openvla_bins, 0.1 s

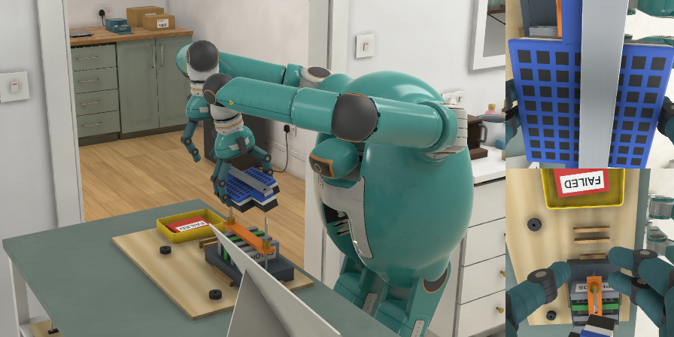R -110 -35 1826, 1 95 33, 86 -18 48, 30, tips 0 -24 145, 12 23 146, -12 23 146. L -13 43 1686, 24 87 44, 84 -41 36, 95, tips 0 58 146, 12 -54 147, -12 -54 147. Base. Camera 797, 0 -95 -32

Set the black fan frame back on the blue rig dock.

128 128 128 128 128 128 61 128 128 128 128 128 128 128 128 128 128 128 128 129 130 125 163 128 128 128 128 128 128 128 128 128 128 128 128
